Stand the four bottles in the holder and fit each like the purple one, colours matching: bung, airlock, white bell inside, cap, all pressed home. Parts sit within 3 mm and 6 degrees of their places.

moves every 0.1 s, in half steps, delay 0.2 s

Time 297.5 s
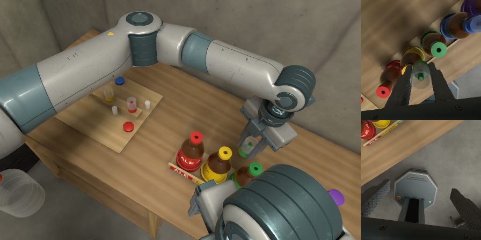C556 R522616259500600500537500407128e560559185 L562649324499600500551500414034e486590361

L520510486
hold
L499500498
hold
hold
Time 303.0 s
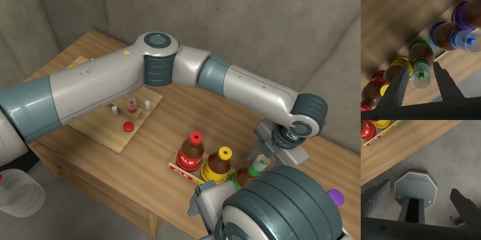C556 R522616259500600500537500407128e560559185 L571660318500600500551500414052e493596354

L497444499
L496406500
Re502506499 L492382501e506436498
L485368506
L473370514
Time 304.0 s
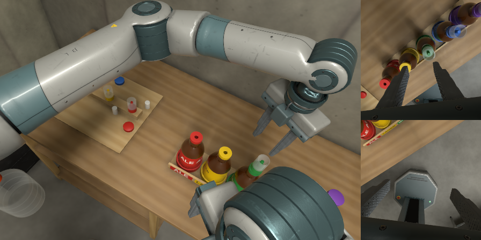C556 R522616259500600500537500407128e561559185 L563629323501600500551500414052e487580359

L388530577
L388534572
L390536571
L390536571
L391536573
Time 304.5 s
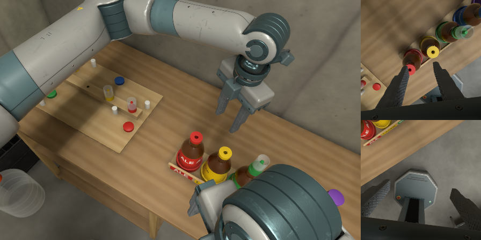C556 R522616259500600500537500407128e560559185 L540633340501600500551499414052e465583376

L391536573
L391536573e376512534
L391534573e380504526
L391534573
L390536571
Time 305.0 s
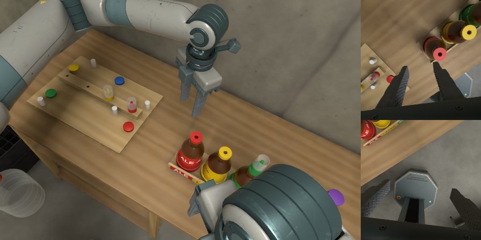C556 R522616259500600500537500407128e561559185 L517641356501600500551499414052e438588386

L391534573
L391536573
L391534573
L390536571
L390534571
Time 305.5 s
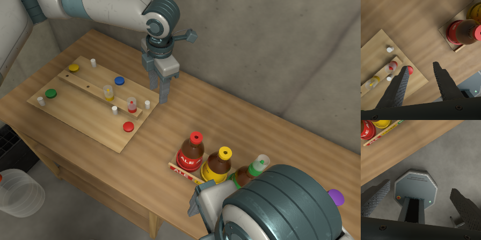C556 R522616259500600500537500407128e561559184 L493649372501600500551499414052e410589389

L391536573
L393536573
L393538573
L394544570
L398554569
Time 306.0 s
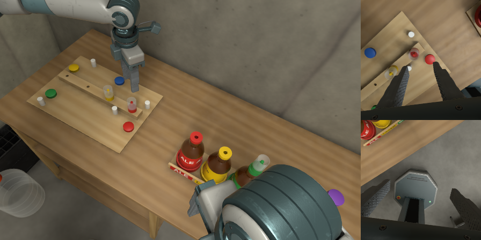C556 R522616259500600500537500407128e561560184 L470657388500600500551499414052e385587385

L406564563
L427572549
L450574532
L474564516
L488550507
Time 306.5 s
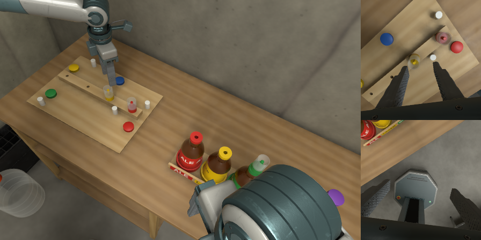C556 R522616259500600500537500407128e561560184 L449670403500600499551499414052e369583380

L496528500
hold
hold
hold
hold
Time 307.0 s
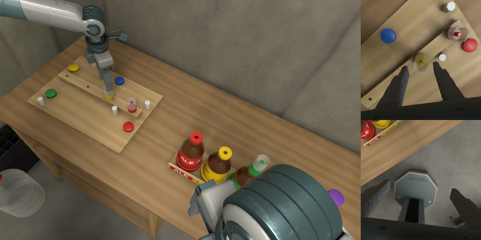C556 R522616259500600500537500407128e561560184 L446680405500600500551500414052e370583380

hold
hold
hold
L500496496
hold
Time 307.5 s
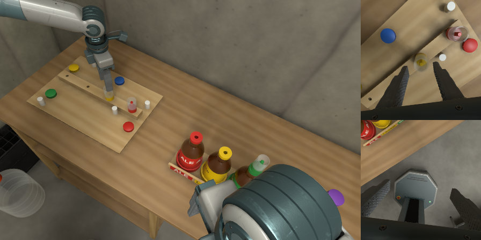C556 R522616259500600500537500407128e561560184 L446680405500600500551500414052e370583380

hold
hold
L499510498
L499526498
L497546499
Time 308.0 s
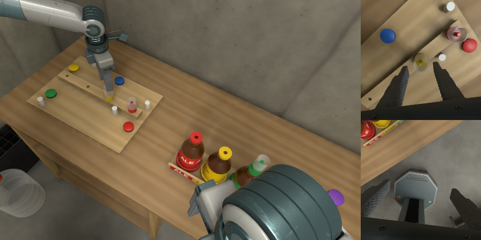C556 R522616259500600500537500407128e561560184 L446680405500600500551500414052e370583380

L497560499
L497566499
L499564496
L499552498
L499540496
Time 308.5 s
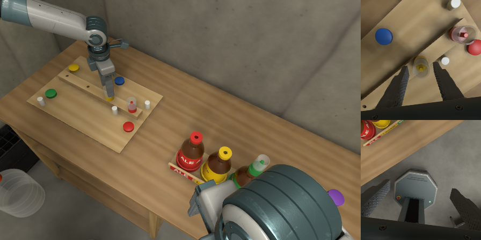C556 R522616259500600500537500407128e561560184 L446690405500600500551500414052e373585381

L499524498
hold
L499502498
hold
L499498496500500500460
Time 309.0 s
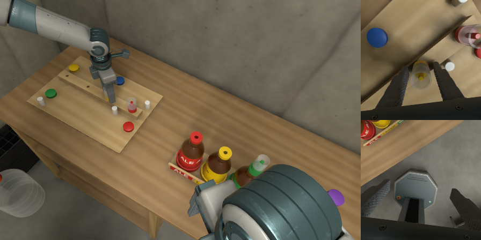C556 R522616259500600500537500407128e561560184 L446699405500600500551500414052e376587382

L499498498500500500460
L499498498500500500463
hold
L499494498
L499482496
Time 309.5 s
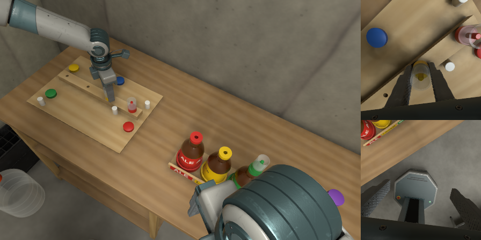C556 R522616259500600500537500407128e561560184 L446699405500600500551500414034e376588383

L499466496
L499448496
L497438497
L499440498
L499452498
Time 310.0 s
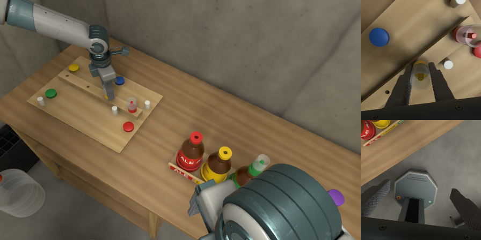C556 R522616259500600500537500407128e561560184 L446695405500600500551500414034e374586382

L499470498
hold
hold
hold
L511478489
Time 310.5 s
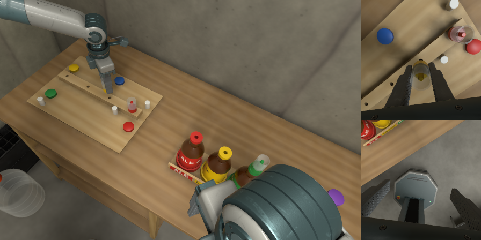C556 R522616259500600500537500407128e561560184 L446686405500600500551500414034e372584381

L528460477
L555442458
L576440441
L595440428
L601446423
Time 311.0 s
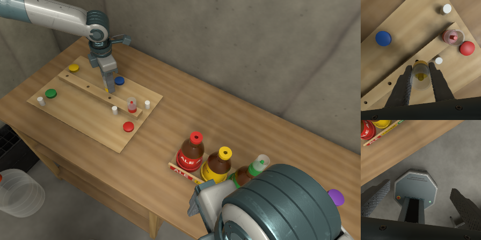C556 R522616259500600500537500407128e561560184 L450681402500600500551500414034e372584381

L603450421
Re501502502 L603452421e593518525
L602454419
L604452420
L607454417
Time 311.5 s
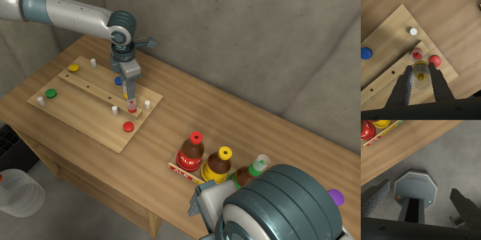C556 R522616259500600500537500407128e561560184 L471670387500600500551500414034e387589386

L606456419
L604456420
L604456420
L604458418e628500492
L606460417e634492486
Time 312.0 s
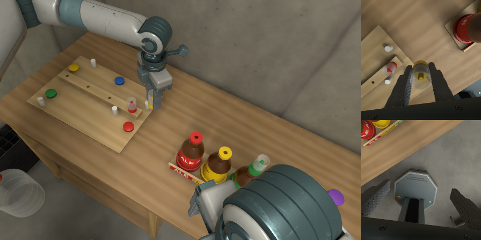C556 R522616259500600500537500407128e561560184 L494661370500600500551500414034e411591389

L606464417e633492478
L606468417
L607470417
L607478417
L607482417
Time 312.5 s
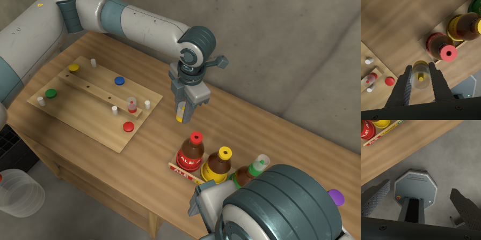C556 R522615259500600500537500407128e561559185 L517653353500600500551500414034e439590386

L606484417e622494445
L596492425
L580498435
L559504452501500497500
L537510469
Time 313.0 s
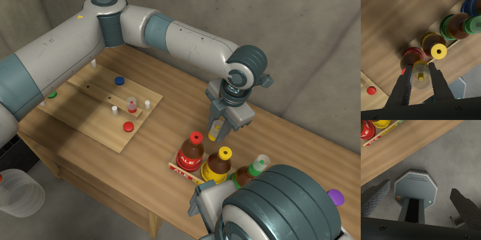C556 R522616259500600500537500407128e560560185 L540650336499600500551500414034e465590376

L517510483
hold
hold
hold
L499498498
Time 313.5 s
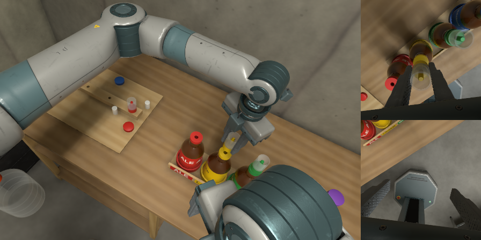C556 R522616259500600500537500407128e560560185 L549651330500600500551500414034e474591370

hold
L499500498
L497502499
L497506499
L497510499
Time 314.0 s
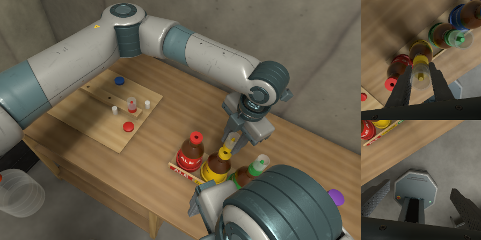C556 R522616259500600500537500407128e560560185 L549652330500600500551500414034e474591370

L499512496
L499512496
L499512496
L499512498
L499512498
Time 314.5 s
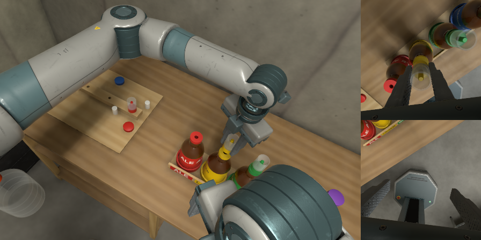C556 R522616259500600500537500407128e560560185 L549654330500600500551500414034e474592370

L499510498
L499512496
L499512498
L499512498
L497512499
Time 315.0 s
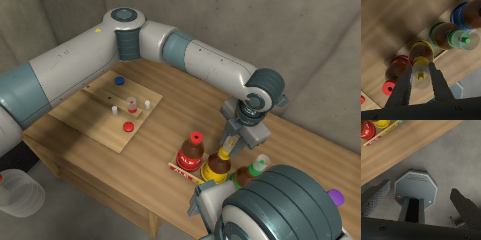C556 R522616259500600500537500407128e560560185 L549657330500600500551500414034e474594370

L497512499
L499512498
L499512498
L499514498
L499518498
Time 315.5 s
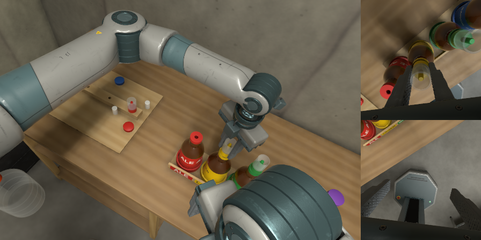C556 R522616259500600500537500407128e560560185 L549660330500600500551500414034e474595370

L499524498
L499528498
L497534499
L497538499
L499542498
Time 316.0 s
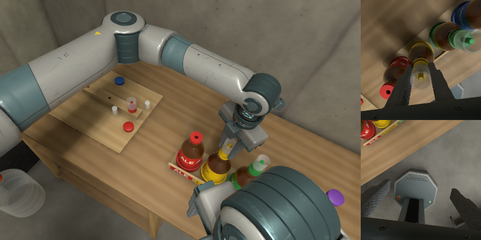C556 R522616259500600500537500407128e560560185 L549660330501600500551500414034e474596370

L502500499
L500500500
R503500501
hold
hold
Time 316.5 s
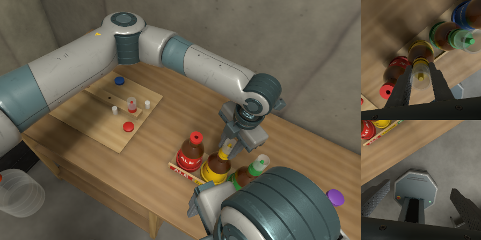C556 R522616259500600500537500407128e560560185 L549660330500600500551500414034e474596370

hold
L497498497
L499494498
hold
hold
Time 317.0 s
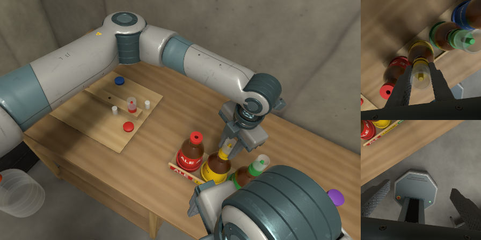C556 R522616259500600500537500407128e560560185 L549660330500600500551500414034e474596370

hold
hold
L497496497
L499498496502500499518
hold
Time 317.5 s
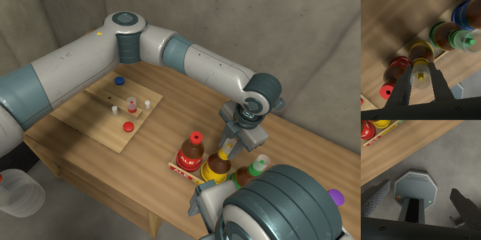C556 R522616259500600500537500407128e560560185 L549660330500600500551500414034e474596370

L499498498
hold
hold
hold
hold
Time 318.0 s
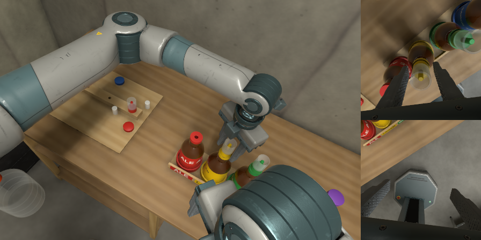C556 R522616259500600500537500407128e560560185 L549660330500600500551500414052e474596370

hold
L497498497
hold
hold
hold
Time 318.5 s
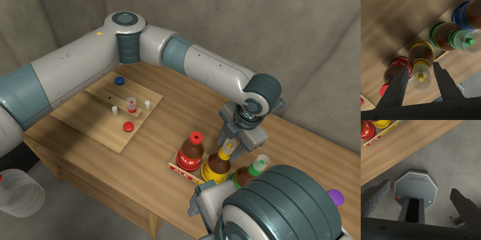C556 R522616259500600500537500407128e560560185 L549660330500600500551500414052e474596370

L497474497
L497446497
L495406498
L494382500
Re502504499 L487368505e500432500
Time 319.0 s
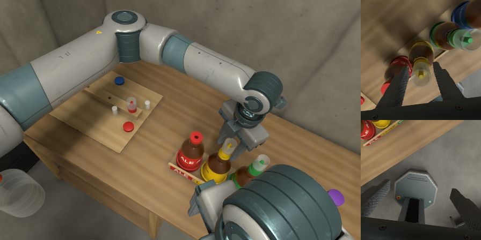C556 R522616259500600500537500407128e560560185 L549657330500600500551500414052e474594370

L476370516e489432506
L451398535e462448523
L427434555
L407480570
L401512576
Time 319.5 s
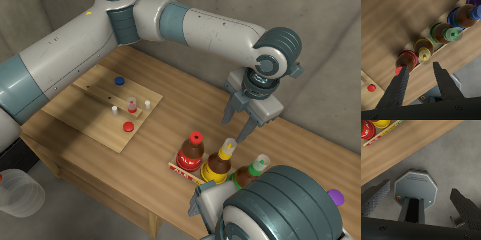C556 R522616259500600500537500407128e560560185 L545632333501600501551500414052e471581372

L397536578
L399546577
L400552574
L402554574
L402556574
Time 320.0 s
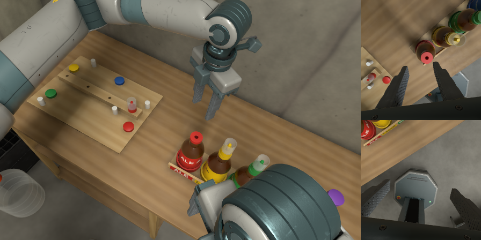C556 R522616259500600500537500407128e560560185 L525634349501600500551500414052e448584383

L402556574e386514520
L402554574
L402554575
L402556574
L402556574
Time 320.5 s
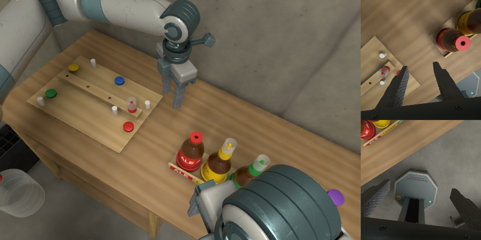C556 R522616259500600500537500407128e560560184 L504646366501600500551500414052e422588389

L404560573
L405562572
L410572568
L419580563
L437584547500500500500
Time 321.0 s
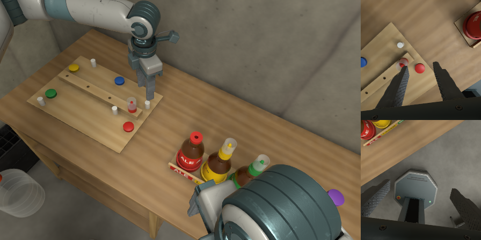C556 R522616259500600500537500407128e560560184 L483659382500600500551500414052e398590388

L456580531
L476566516
L489550504
L497528499
hold
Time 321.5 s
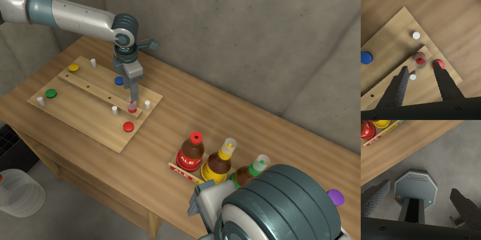C556 R522616259500600500537500407128e560560184 L470677392500600500551500414052e387591386

L499500498
hold
hold
L499510496
L499524496
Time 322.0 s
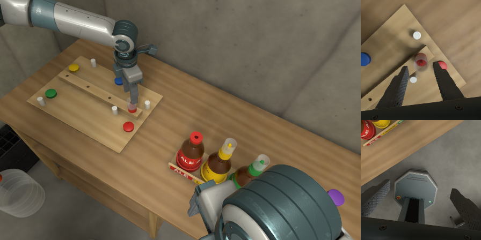C556 R522616259500600500537500407128e560560184 L470680392500600500551500414052e387591386

L499546496
L499558498
L499566496
L497562499
L499552498
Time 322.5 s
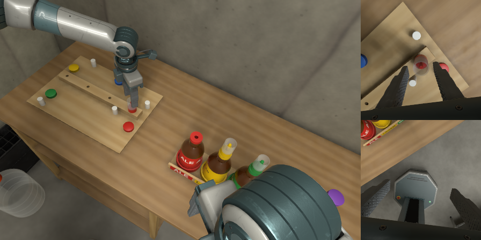C556 R522616259500600500537500407128e560560184 L470687392500600500551500414052e389593386

L499540496
L499524496
L497512499
L499502498
hold
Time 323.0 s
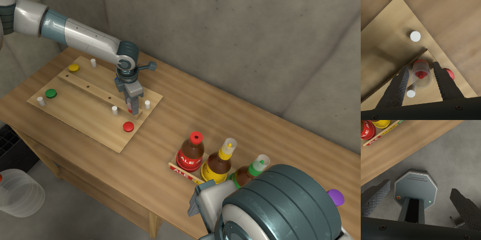C556 R522616259500600500537500407128e560560184 L470698392500600500551500414052e392596387

hold
L499496498500500500460
L499498498500500500460
L499498498500500500460
L499498496500500500490
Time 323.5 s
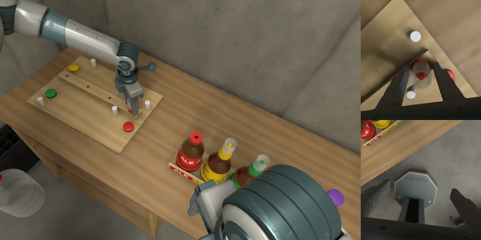C556 R522616259500600500537500407128e560560184 L470699392500600500551500414049e392596387

L499490496500500500490
L499474496500500500490
L499456498
L499440498
L499438498
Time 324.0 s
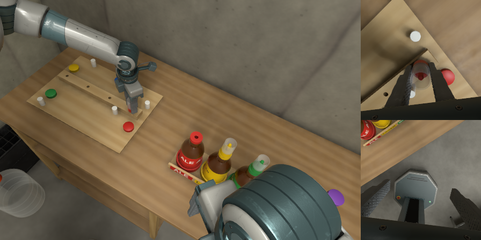C556 R522616259500600500537500407128e560560184 L470698392500600500551500414034e392596387

L499444496
L499462496
hold
hold
hold
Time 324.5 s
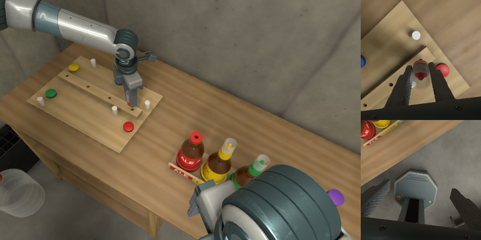C556 R522616259500600500537500407128e560560184 L470687392500600500551500414034e389593386

hold
L510480488
L524462474
L551444453e542498510
L570436435
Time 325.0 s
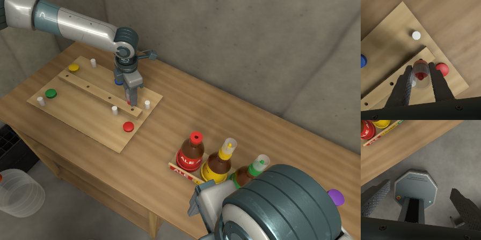C556 R522616259500600500537500407128e560560184 L470686392500600500551500414034e389593386

L584434423
L587434418
L587436418
L587436418
L587436418500500500500e610496501
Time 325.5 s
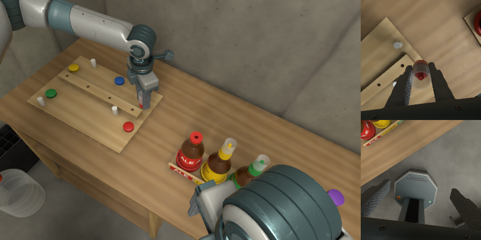C556 R522616259500600500537500407128e560560184 L485673379500600500551500414034e401593388

L588438417
L588438417
L588440417
L590442417
L588444417
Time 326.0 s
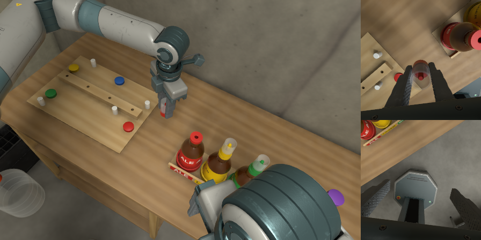C556 R522616259500600500537500407128e560560184 L504660362500600500551500414034e423593389

L582458422e611488471
L569472433e596490470
L550492451e567496479
L531508469
L513510484
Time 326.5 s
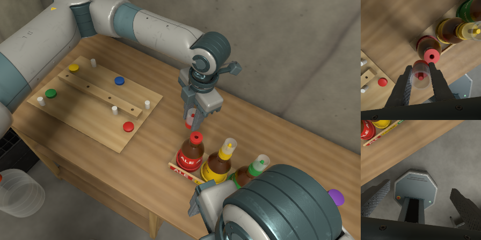C556 R522616259500600500537500407128e560560185 L523650346500600500551500414034e447590384

L505504492
hold
hold
hold
hold
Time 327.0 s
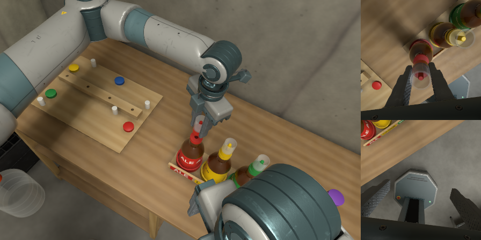C556 R522616259500600500537500407128e560560185 L527652342500600500551500414034e452591382

L499500498
L499502498
L499506498
L499510498
L499512496
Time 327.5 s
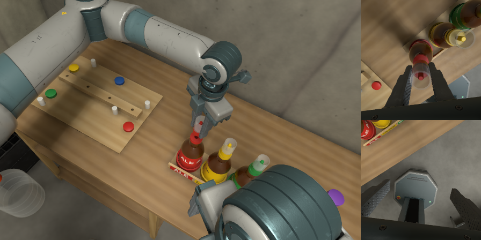C556 R522616259500600500537500407128e560560185 L527652342500600500551500414034e452591382

L497512497
L497512497
L497512499
L499512498
L499512498
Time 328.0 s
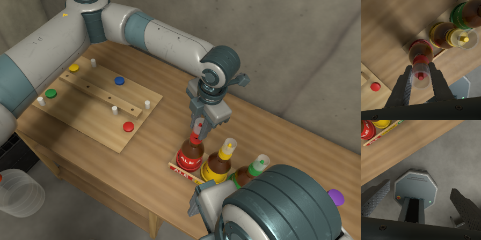C556 R522616259500600500537500407128e560560185 L527655342500600500551500414034e452593382

L499512496
L499512496
L499512496
L499512498
L499512498
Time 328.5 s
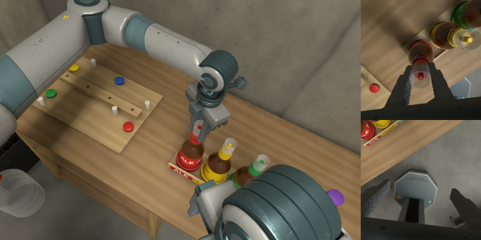C556 R522616259500600500537500407128e560560185 L527658342500600500551500414034e452594382

L499510498
L499512496
L499516496
L499520496
L499526498
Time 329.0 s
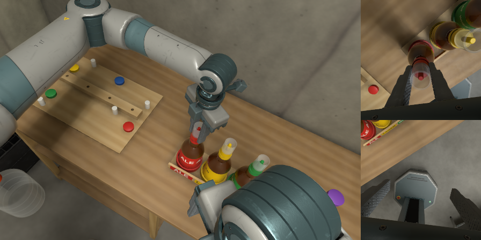C556 R522616259500600500537500407128e560560185 L527660342500600500551500414034e452595382

L497530499
L497534499
L497538499
L502500499
L500500500
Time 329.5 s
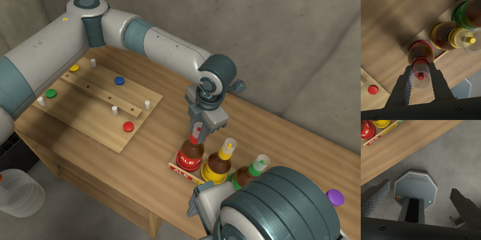C556 R522616259500600500537500407128e560561185 L527660342500600500551500414034e452596382

hold
hold
hold
hold
L497500497
